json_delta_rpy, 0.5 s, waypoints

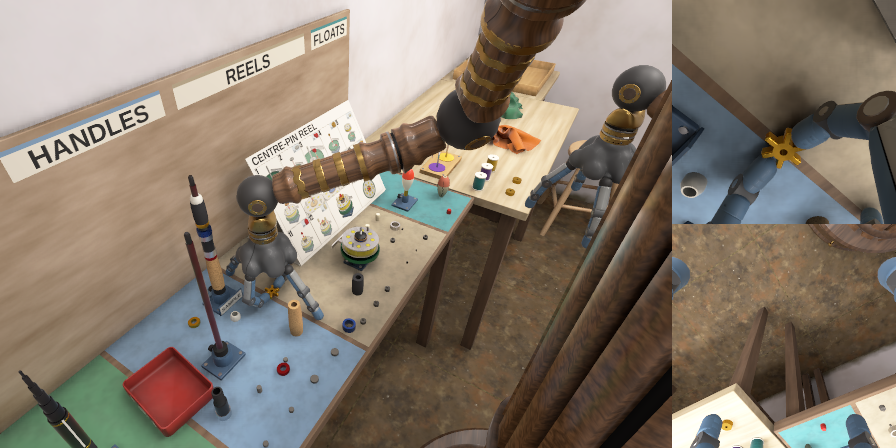R 505 7 185, 0 0 -100, 0 100 0, 195, tips 0 -110 179, 109 0 179, 0 109 179, -109 0 179. L 199 655 6, 0 0 -100, 97 -23 0, 25, tips 0 22 162, 130 0 169, 0 -23 162, -131 0 169. Base. Camera -391 301 764, 74 24 -63, 31 -95 0

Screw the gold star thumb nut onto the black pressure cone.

{"right": {"position": {"x": 0.1, "y": 0.1, "z": 0.1}, "rotation": {"roll": 0.1, "pitch": 0.0, "yaw": 0.0}}, "left": {"position": {"x": 1.2, "y": -0.8, "z": 49.7}, "grip": 0.05, "thumb": {"thumb_x": 0.0, "thumb_y": -3.8, "thumb_z": -2.6}, "index": {"index_x": -14.3, "index_y": 0.0, "index_z": 8.4}, "middle": {"middle_x": 0.0, "middle_y": 6.3, "middle_z": -4.4}, "ring": {"ring_x": 9.0, "ring_y": 0.0, "ring_z": 5.0}}}
